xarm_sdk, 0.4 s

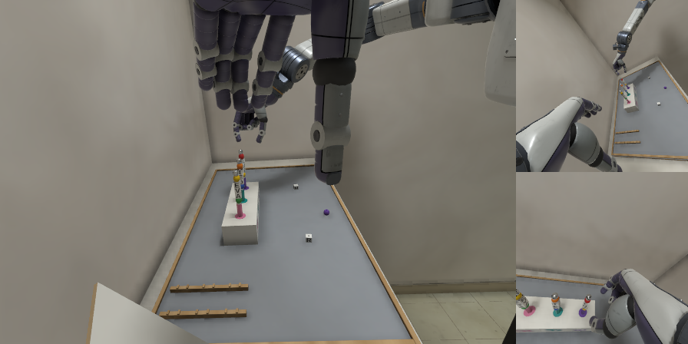R 535 -354 215, 11 29 -95, 93 -37 0, 28, tips 15 18 124, 15 80 125, 6 43 74, -10 40 66, -21 39 60. L 479 151 363, 11 -23 -97, -40 88 -26, 96, tips 15 12 123, 21 -106 124, 4 -106 125, -13 -107 122, -28 -104 102. Base. Camera 493 349 408, 3 -92 -39, -100 -1 -7
right.set_servo_cartesian([535.5, -354.0, 215.0, -179.8, -18.4, 68.0])
right.set_gripper_position(250)
right.move_thumb(14.9, 18.2, 124.3)
right.move_index(15.4, 79.6, 125.5)
right.move_middle(6.0, 43.4, 74.4)
right.move_ring(-10.0, 40.2, 66.0)
right.move_little(-21.1, 38.9, 59.6)
left.set_servo_cartesian([478.7, 150.8, 363.4, -165.1, 0.2, -155.6])
left.set_gripper_position(850)
left.move_thumb(15.0, 12.0, 123.1)
left.move_index(21.1, -105.7, 124.2)
left.move_middle(4.0, -106.2, 125.3)
left.move_ring(-12.5, -106.9, 121.5)
left.move_little(-28.1, -104.4, 102.2)
base.move(0.0, 0.0, 0.0)

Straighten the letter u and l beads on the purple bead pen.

right.set_servo_cartesian([550.9, -360.5, 209.2, -180.1, -22.1, 66.4])
right.set_gripper_position(164)
right.move_thumb(14.8, 24.4, 124.3)
right.move_index(14.4, 68.7, 125.6)
right.move_middle(6.0, 44.3, 74.3)
right.move_ring(-10.0, 40.2, 67.0)
right.move_little(-21.1, 39.9, 59.6)
left.set_servo_cartesian([478.8, 150.8, 363.2, -165.1, 0.2, -155.6])
base.move(0.0, 0.2, 0.0)
